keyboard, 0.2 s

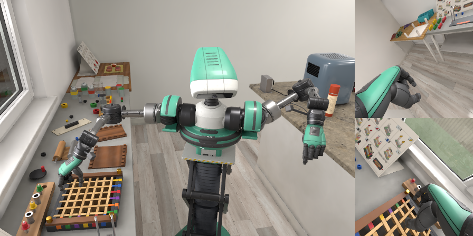R -449 786 931, 2 100 -5, -87 -1 -50, 34, tips 15 13 124, 15 81 125, 6 43 74, -10 40 66, -21 39 60. L 496 636 914, 0 100 0, 35 0 94, 10, tips 15 -29 124, 15 -64 125, 7 -44 74, -10 -40 66, -22 -39 60. Base. Camera 962, 0 44 90, 100 1 0

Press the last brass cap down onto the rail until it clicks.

R> d10 r8 w6 i1 q2 j1 x1
